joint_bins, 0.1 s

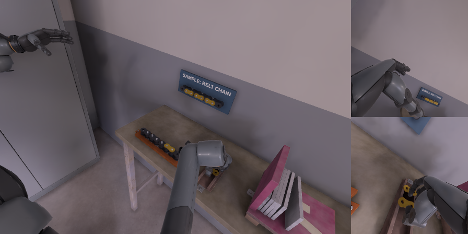R joints -16 52 15 106 31 -66 39, 463 -591 24, 1 -2 -100, 81 -59 2, 14, tips 17 25 107, 26 68 109, 6 44 75, -13 40 67. L joints 46 73 -47 97 8 27 139, 628 125 365, -3 -98 -19, -92 10 -39, 96, tips 17 13 122, 29 -106 123, 6 -107 125, -18 -107 121. Torso joints 648. Base. Camera 33 -461 568, 80 10 -60, 20 -97 10

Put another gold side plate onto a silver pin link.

129 128 127 127 128 128 128 27 128 130 129 128 125 128 128 128 128 128 128 128 128 128 128 128 128 128 128 255 128 128 128 128 128 128 128 128 128 128 128 128 128 128 128 128
